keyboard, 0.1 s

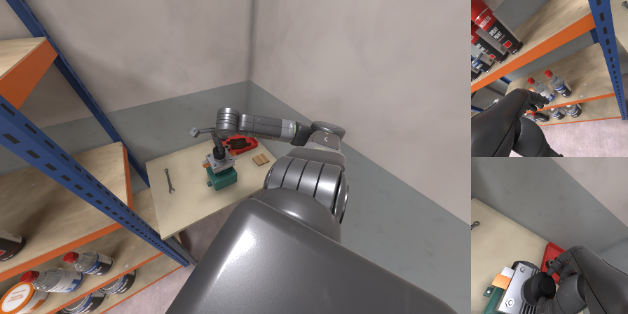R -75 473 490, 0 100 0, -34 0 94, 23, tips 11 21 124, 16 73 125, 7 43 68, -10 42 59, -22 40 54. L -394 573 -69, 0 100 0, 80 0 -60, 96, tips 15 12 123, 21 -106 124, 4 -106 125, -13 -107 122, -28 -104 102. Base. Head -58 47. Camera 716, 0 74 68, 100 0 0

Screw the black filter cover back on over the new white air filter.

R> r2 middle 0 0 2
